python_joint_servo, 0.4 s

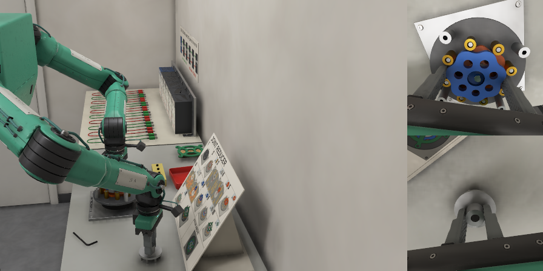R joints 70 45 -110 94 71 -58 73, 533 -267 40, 0 0 -100, -27 -96 0, 26. L joints 53 29 -92 112 -127 85 71, 402 59 85, -1 0 -100, -25 -97 0, 88. Torso joints 817. Base. Camera 609 -1414 843, 6 93 -37, 100 -6 1
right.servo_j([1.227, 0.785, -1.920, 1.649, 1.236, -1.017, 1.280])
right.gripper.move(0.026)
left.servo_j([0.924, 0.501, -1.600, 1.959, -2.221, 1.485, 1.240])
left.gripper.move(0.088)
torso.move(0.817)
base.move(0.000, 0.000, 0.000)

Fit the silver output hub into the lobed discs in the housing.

right.servo_j([1.227, 0.786, -1.920, 1.649, 1.238, -1.017, 1.279])
right.gripper.move(0.000)
left.servo_j([0.919, 0.500, -1.604, 1.954, -2.228, 1.479, 1.239])
left.gripper.move(0.079)
